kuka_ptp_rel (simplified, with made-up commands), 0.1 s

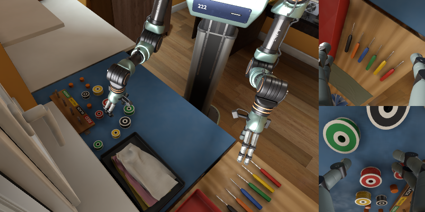R joints 12 7 90 -3 -104 14, 472 -321 42, -4 -17 -98, 96 -27 0, 68, tips 0 -43 146, 12 42 147, -12 42 147. L joints 10 0 113 0 -99 0, 534 236 165, 40 0 -92, -92 0 -40, 126, tips 0 75 145, 12 -74 147, -12 -74 147. Torso joints 734. Base. Camera 1006 56 837, -61 -19 -77, -36 93 5

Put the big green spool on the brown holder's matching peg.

R: PTP_REL {A1 0.02, A2 0.18, A3 0.48, A4 0.40, A5 -0.50, A6 -0.74}
R: GRIP(68.6)
